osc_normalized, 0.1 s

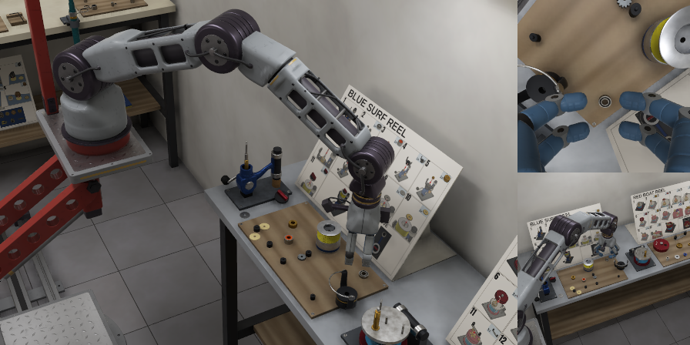R 635 -611 62, -1 1 -100, 64 77 0, 32, tips 18 -24 131, 18 24 130, -18 24 130, -18 -24 130. Base. Camera -119 -1538 1105, 39 72 -58, 88 -47 1

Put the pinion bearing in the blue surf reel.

[0.027, -0.017, -0.060, 0.000, -0.003, 0.072, 0.49, 0.000, 0.000, 0.000, 0.000, 0.000, 0.000, 0.000, 0.000, 0.000, 0.000, 0.000, 0.000, 0.000, 0.000, 0.000]
